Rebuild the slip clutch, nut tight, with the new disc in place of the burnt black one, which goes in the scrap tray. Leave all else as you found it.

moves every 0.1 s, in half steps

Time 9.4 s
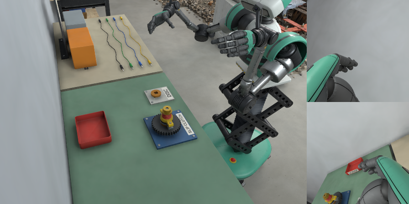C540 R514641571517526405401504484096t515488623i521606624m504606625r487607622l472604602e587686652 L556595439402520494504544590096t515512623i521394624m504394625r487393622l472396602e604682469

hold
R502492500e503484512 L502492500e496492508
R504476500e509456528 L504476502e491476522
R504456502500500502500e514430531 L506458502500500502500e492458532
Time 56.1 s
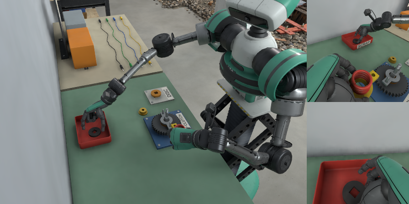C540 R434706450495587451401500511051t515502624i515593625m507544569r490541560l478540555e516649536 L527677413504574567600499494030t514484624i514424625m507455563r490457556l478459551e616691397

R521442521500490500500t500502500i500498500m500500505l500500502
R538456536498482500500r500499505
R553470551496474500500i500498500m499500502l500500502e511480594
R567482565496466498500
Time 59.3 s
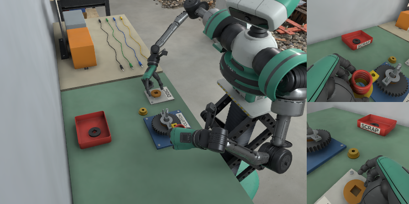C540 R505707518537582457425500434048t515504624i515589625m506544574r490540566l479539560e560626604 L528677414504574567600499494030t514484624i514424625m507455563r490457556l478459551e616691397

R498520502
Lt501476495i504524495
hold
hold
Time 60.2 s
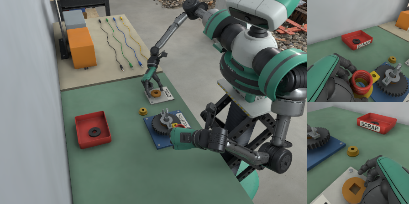C540 R505710518537582456425500434048t515504624i515589625m506544574r490540566l479539560e559627603 L528677414504574567600499494030t513484624i516424626m507455563r490457556l478459551e616691397

R502500502500500498500t500504500i500495500
R502502502
Rt500504500i500495500
Rt500504500i500495500
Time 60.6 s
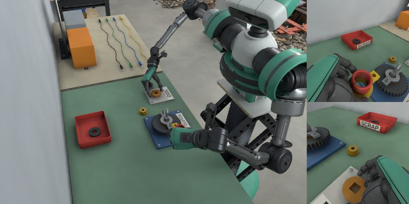C540 R505710519538582456425500434042t515507624i515585625m506544574r490540566l479539560e559627603 L528677414504574567600499494030t513484624i516424626m507455563r490457556l478459551e616691397

Rt500504500i500495500 Lt505476495
Rt500504500i500495500
Rt500504500i500495500
Rt500499500i500495500
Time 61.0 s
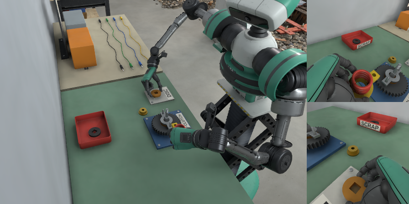C540 R505710519538582456425500434036t515511624i515580625m506544574r490540566l479539560e559627603 L528677414504574567600499494030t515484624i516424626m507455563r490457556l478459551e616691397

Rt500502500i500497500
Rt501508499i501492499m501500498r500501498l500500498
Rt500516498i501488498m501500497r500500497
Ri501487498l501500497
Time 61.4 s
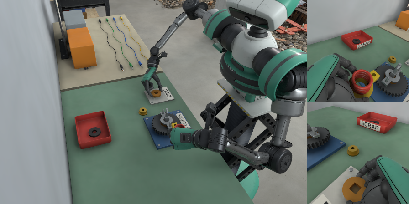C540 R505710519538582456425500434034t515512624i515578625m507544572r490540564l479539558e559627603 L528677414504574567600499494030t515484624i516424626m507455563r490457556l478459551e616691397

Rt500516499i501485498m500500497r500500497
Rt501516499m500500497r500500497l501500497
R500498500m500500497
R500490500m500500497r500500497l500500498
R502478500t501515498m500500497r500500497l500500498
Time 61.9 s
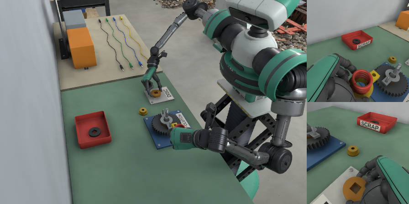C540 R505710519538582456425500434033t515513625i515578625m507544568r491540561l480539555e559627604 L528677414504574567600499494030t515484624i516424626m507455563r490457556l478459551e616691397

R503458490
R505444476m500500497r499501498l500501498
R508438454
R513438433502500498500 Lt505476495
